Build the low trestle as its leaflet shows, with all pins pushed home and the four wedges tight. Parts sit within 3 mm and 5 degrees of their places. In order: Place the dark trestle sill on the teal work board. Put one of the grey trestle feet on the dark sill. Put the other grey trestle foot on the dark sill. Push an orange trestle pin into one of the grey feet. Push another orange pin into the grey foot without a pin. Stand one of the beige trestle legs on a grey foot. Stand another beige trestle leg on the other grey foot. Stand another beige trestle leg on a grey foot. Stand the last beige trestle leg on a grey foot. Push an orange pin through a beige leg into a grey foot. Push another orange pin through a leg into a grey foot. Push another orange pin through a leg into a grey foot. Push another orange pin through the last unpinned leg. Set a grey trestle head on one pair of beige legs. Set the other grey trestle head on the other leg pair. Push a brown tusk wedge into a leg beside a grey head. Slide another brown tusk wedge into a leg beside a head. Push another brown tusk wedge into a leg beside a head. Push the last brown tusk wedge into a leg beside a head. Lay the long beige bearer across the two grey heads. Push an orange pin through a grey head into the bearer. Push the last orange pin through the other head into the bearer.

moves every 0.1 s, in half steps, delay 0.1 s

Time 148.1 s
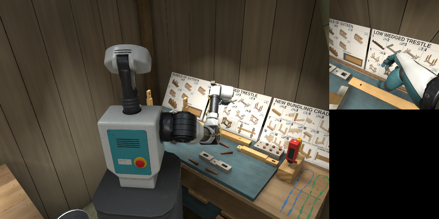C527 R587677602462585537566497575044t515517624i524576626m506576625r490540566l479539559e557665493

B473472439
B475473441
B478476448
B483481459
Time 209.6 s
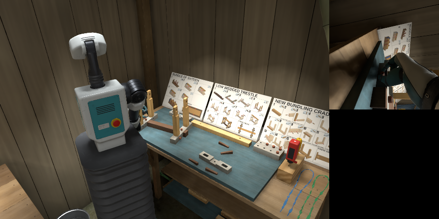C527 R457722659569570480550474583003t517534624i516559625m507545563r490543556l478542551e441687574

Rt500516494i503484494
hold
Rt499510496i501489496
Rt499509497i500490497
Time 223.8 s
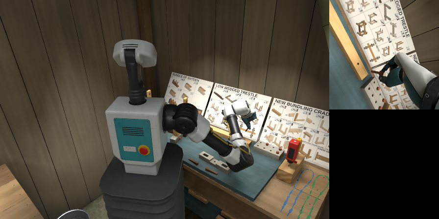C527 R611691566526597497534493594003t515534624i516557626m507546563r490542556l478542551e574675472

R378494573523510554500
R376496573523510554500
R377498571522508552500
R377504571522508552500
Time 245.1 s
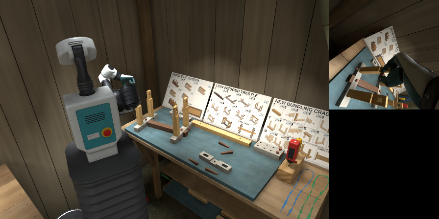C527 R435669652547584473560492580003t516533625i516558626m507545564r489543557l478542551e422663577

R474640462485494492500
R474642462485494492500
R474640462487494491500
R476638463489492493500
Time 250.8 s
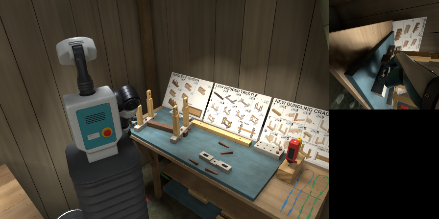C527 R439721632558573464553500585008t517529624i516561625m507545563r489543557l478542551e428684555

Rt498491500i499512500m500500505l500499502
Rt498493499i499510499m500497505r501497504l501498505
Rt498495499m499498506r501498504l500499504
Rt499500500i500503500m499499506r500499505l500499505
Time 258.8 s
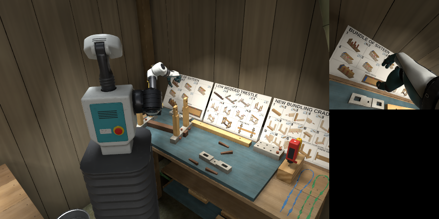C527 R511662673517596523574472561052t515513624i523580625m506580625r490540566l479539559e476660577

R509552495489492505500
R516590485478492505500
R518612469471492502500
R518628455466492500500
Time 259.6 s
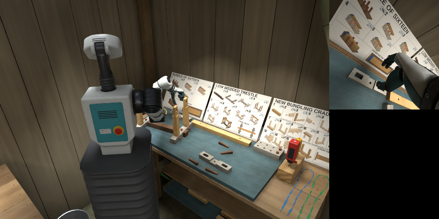C527 R517699661513599494570496572052t515513624i523580625m506580625r490540566l479539559e482671569

R504562484
R498532494
hold
hold
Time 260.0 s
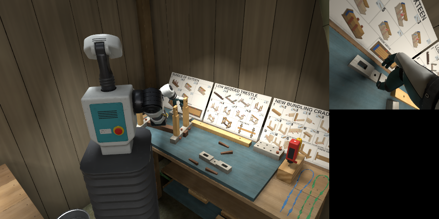C527 R518711658512599488569500573052t515513624i523580625m506580625r490540566l479539559e483673567

hold
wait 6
R499494496
hold
hold
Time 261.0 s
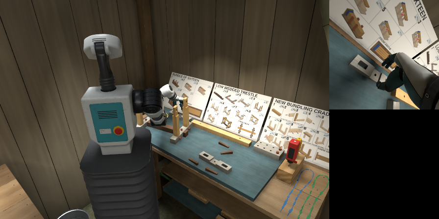C527 R518710658512599489569500573052t515513624i523580625m506580625r490540566l479539559e483673567

hold
R500524500498502499500
R502548499
R499556498
R499544498
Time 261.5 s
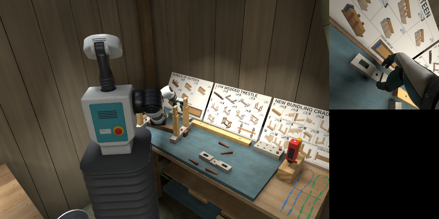C527 R518717658513598487569501572052t515513624i523580625m506580625r490540566l479539559e483673567

R499530498
R498518499
R498508499
hold
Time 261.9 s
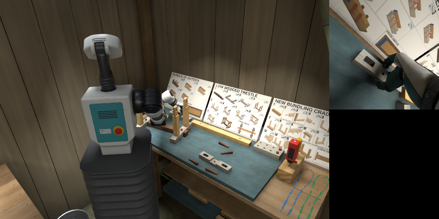C527 R518723658513598487569500572052t515513624i523580625m506580625r490540566l479539559e483673567

hold
hold
Rt500506500i500495500m500495500
hold
Ri500495500m500495500
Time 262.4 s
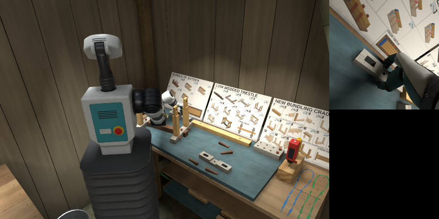C527 R518723658513598487569500572044t515517625i523576625m506576625r490540566l479539559e483673567

Rt500504500i500495500m500495500
Rt500504500i500496500m500495500
Rt500499500i500496500m500495500
Rt500506499m500498499
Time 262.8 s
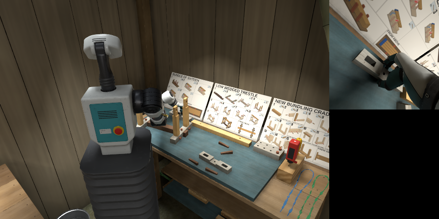C527 R518723658513598487569500572038t515518625i524571625m506571625r490540566l479539559e483673567

Rt502522495i499491498m500492497r500501498l500500498
Rt503535488i498486496m500486494r500500497l501500497
Rt504537486i498483495m500483494r500500497
Rt504537486i498481494m499481493r500500497l501501497
Ri498480494r500500497
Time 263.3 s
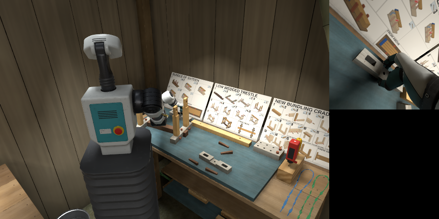C527 R518723658513598487569500572034t516523624i523572625m506571625r490540563l479539556e483673567

Rt503536486r500500497l500500498
Rr500500497l500500498
hold
R499494496r500501497l500501498
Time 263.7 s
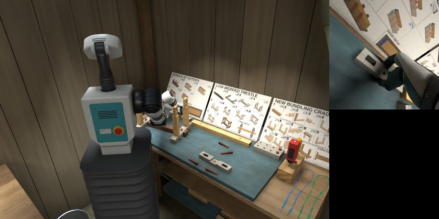C527 R518723658513598487569500572034t516523624i523571625m505571625r491540559l479540553e483673567

R499486496
R499472498
R496440501r499501499l500501499
R494406506502498501500
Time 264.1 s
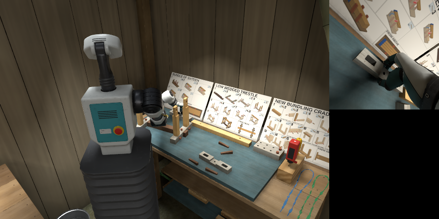C527 R519721658513598487569500572034t516523624i523571625m505571625r491541557l479541552e483673567

R484374524509494501500
R477360541513490500500r500502499
R470352551515486502500
R467350550517484501500
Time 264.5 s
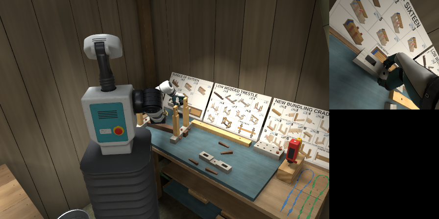C527 R516697664513599494566496575034t516523624i523571625m505571625r490543556l478542551e482667572

R469346543517484501500
R471346534517484501500
R477352526516484499500
R482370516515482500500
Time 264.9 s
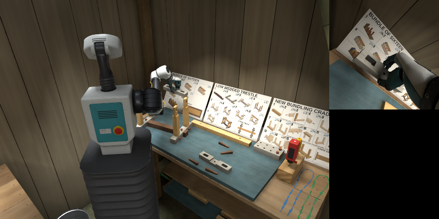C527 R510668673512599507557488581034t516523624i523571625m505571625r490543556l478542551e479656580

R495400506508478500500t502536486
R510432499502478499500
R511464496498484499500
hold
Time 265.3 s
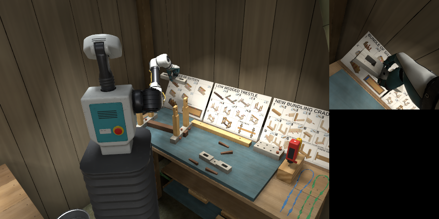C527 R510651675511599513545484588034t515523624i523571625m505571625r490543556l478542551e482650583

hold
hold
hold
hold
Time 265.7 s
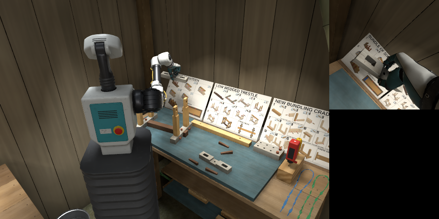C527 R510650675511599512544484589034t515523624i523571625m505571625r490543556l478542551e482650583

hold
R499496496
hold
hold
R497496497
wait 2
B498499504
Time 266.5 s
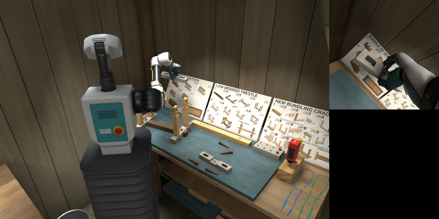C527 R510650675511599512544484588034t515523624i523571625m505571625r490543556l478542551e482650583

B491495517
B482490533
B473485549
B467482559
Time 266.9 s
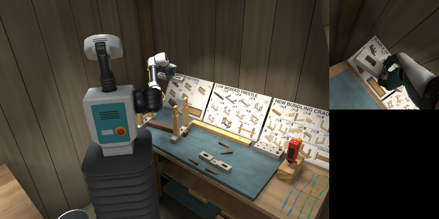C527 R498650675509599513535485592034t515523624i523571625m505571625r490543556l478542551e479651579

B465480564
B465480565
B469482559
B475486547
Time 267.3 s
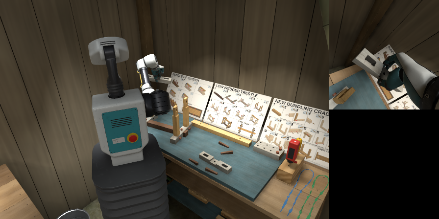C527 R475650668507599515518484597034t515523624i523571625m505571625r490543556l478542551e473650572

B483490532
B492496516
B494499512
B486498522
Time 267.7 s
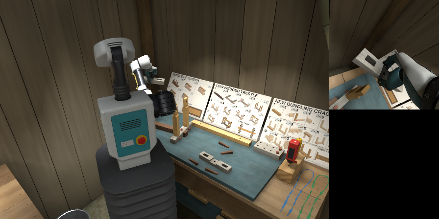C527 R466650666506599515511484598034t515523624i523571625m505571625r490543556l478542551e471650569

B475496540
B467495553
B461494562
B459493566
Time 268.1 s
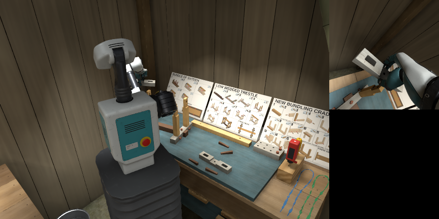C527 R445650653503599516496484599034t515523624i523571625m505571625r490543556l478542551e465651559

B460493564
B466494554
B475495541
B485497525
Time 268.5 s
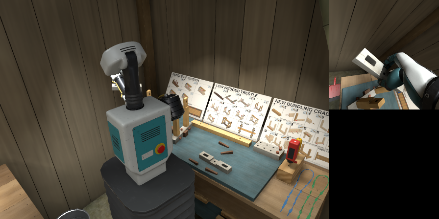C527 R425650637501599516480484597034t515523624i523571625m505571625r490543556l478542551e460650547

hold
hold
hold
hold
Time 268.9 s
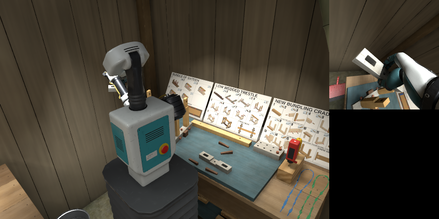C527 R422650636501599516479485596034t515523624i523571625m505571625r490543556l478542551e459650546

hold
hold
hold
hold
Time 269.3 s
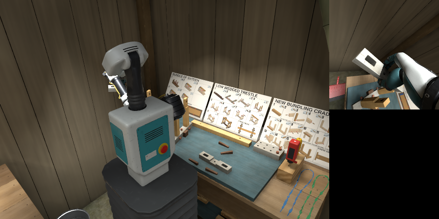C527 R423650636501599516479484596034t515523624i523571625m505571625r490543556l478542551e459650546

hold
hold
hold
R520492504497488497500
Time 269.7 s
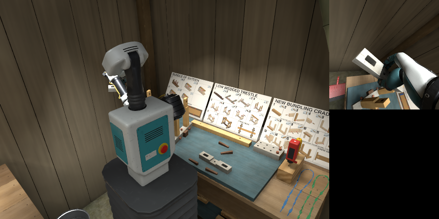C527 R423650636501599516479484596034t515523624i523571625m505571625r490543556l478542551e459650546

R543492512493472492500
R570498518491456486500
R587506517489444485500t502536486i499480494
R594504513491438484500
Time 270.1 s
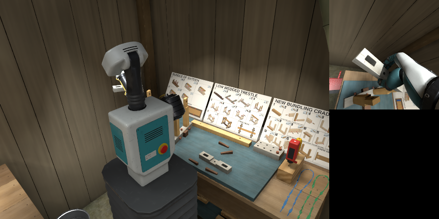C527 R435651639505599511453493588034t514523624i523571625m505571625r490543556l478542551e470650553

R592498505496436487500
R584498501500436487500
R573504499503440489500
R547518498502460493500
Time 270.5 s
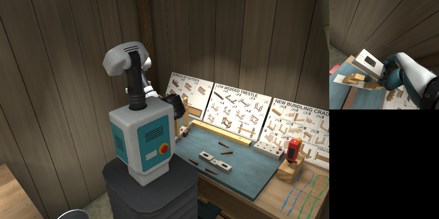C527 R452652641509599514420499561034t513522624i524571625m506571625r490543556l478542551e487650560

R522530497501480498500
R505528496
R499516496
R499504496
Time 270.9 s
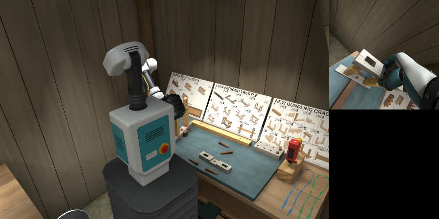C527 R455658641509598515415500553034t513522624i524571625m506571625r490543556l478542551e492653560

Rt505536486
hold
hold
hold
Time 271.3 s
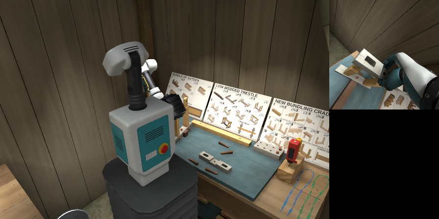C527 R455658641509598515415500553034t514522624i524571625m506571625r490543556l478542551e492653560

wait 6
R499498496
R498502494500502500500
R500506494
R500506494502504499500t505536486
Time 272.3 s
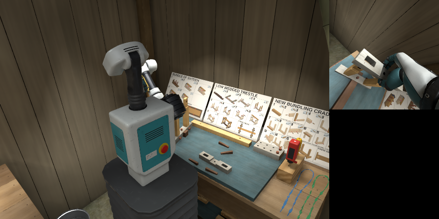C527 R454659641509599514416500554034t514522624i524571625m506571625r490543556l478542551e492654559

R501506496
R499508496
R499510496
R499510496
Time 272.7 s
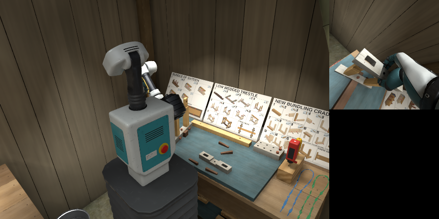C527 R455661641510598515417500555034t515522624i524571625m506571625r490543556l478542551e493655559

R501508496
hold
hold
hold
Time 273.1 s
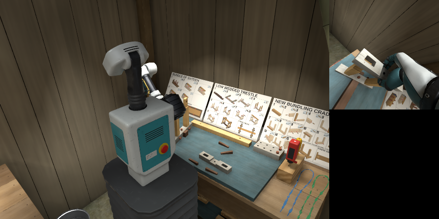C527 R455663641510598515417500555034t515522624i524571625m506571625r490543556l478542551e493656558

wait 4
R499508498
R499522498
R499532496
R499530496
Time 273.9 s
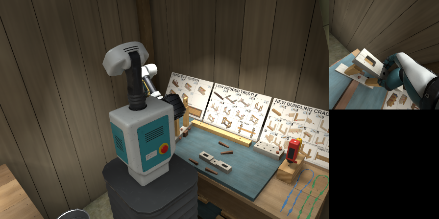C527 R455667641510598515417500555034t515522624i524571625m506571625r490543556l478542551e494658557

R499530496
R501530496t505536487
R501530496
R501528496
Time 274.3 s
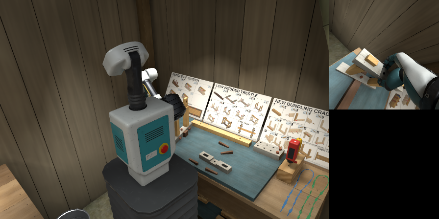C527 R455674641510598515417500555034t515522624i524571625m506571625r490543556l478542551e496661555

R499518496
hold
hold
hold
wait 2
